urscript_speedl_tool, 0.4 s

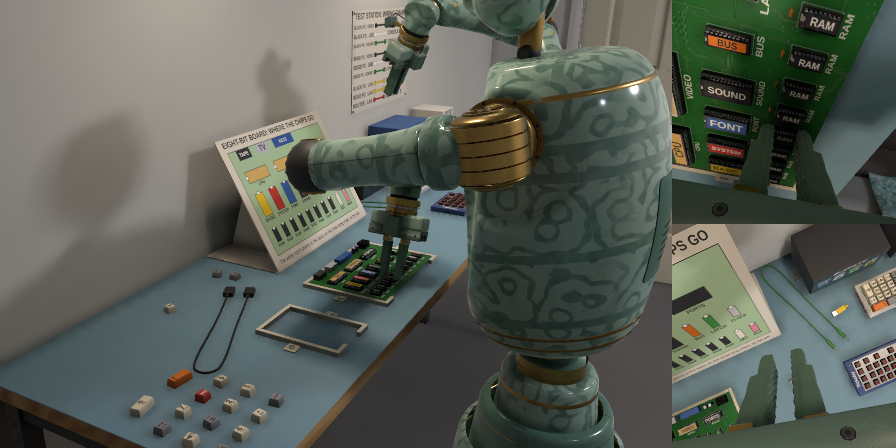R 136 239 1605, -30 91 30, 65 -4 76, 14. L 113 548 1218, -16 95 -27, 88 1 -48, 19. Base. Camera 574, 0 34 94, 100 0 0

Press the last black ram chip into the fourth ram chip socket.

speedl(in_tool([0.000, 0.000, 0.000, 0.00, 0.00, 0.00]), a=5) # right
rq_move(143) # right
speedl(in_tool([-0.009, 0.000, -0.023, -0.01, 0.00, -0.02]), a=5) # left
rq_move(188) # left
set_base([0.000, 0.000, 0.000])
